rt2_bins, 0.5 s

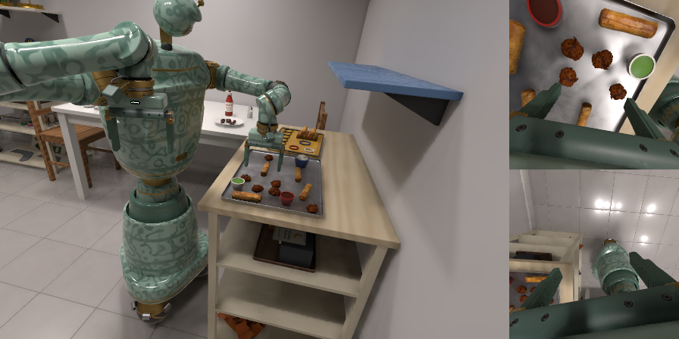R 363 -326 220, 0 0 -100, -82 -58 0, 110. L 499 36 79, -1 1 -100, -93 -36 1, 102. Base. Camera 852 -699 460, -42 80 -44, 86 50 8

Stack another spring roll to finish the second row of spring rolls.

0 128 128 128 128 128 128 0 136 47 114 129 127 134 18 128 128 128
